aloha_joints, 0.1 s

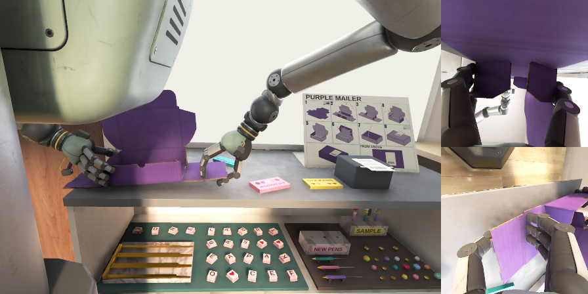R joints 78 60 -105 106 -43 12 45, 468 -177 761, 0 57 -82, 1 82 57, 39, tips 0 -29 145, 23 28 146, 0 27 147, -23 28 147. L joints 75 53 -116 92 -8 37 -41, 506 112 769, 1 -89 -46, 100 0 2, 126, tips 0 78 143, 23 -70 147, 0 -78 142, -23 -71 147. Torso joints 671. Base. Camera -163 -166 1029, 96 -4 -28, -4 -100 4
[1.303, 0.920, -2.033, 1.603, -0.134, 0.642, -0.724, 1.00, 0.000, 0.078, 0.143, 0.023, -0.070, 0.147, 0.000, -0.078, 0.142, -0.023, -0.071, 0.147, 1.364, 1.045, -1.830, 1.858, -0.752, 0.214, 0.784, 0.31, 0.000, -0.029, 0.145, 0.023, 0.028, 0.146, 0.000, 0.027, 0.147, -0.023, 0.028, 0.147, 0.671, 0.000, 0.000, 0.000]

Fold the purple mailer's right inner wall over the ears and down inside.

[1.331, 0.907, -2.050, 1.625, -0.177, 0.578, -0.729, 0.98, 0.000, 0.060, 0.149, 0.023, -0.044, 0.152, 0.000, -0.078, 0.143, -0.023, -0.063, 0.150, 1.359, 1.020, -1.817, 1.803, -0.744, 0.252, 0.776, 0.32, 0.000, -0.030, 0.145, 0.023, 0.028, 0.146, 0.000, 0.028, 0.147, -0.023, 0.028, 0.147, 0.671, 0.000, 0.000, 0.000]
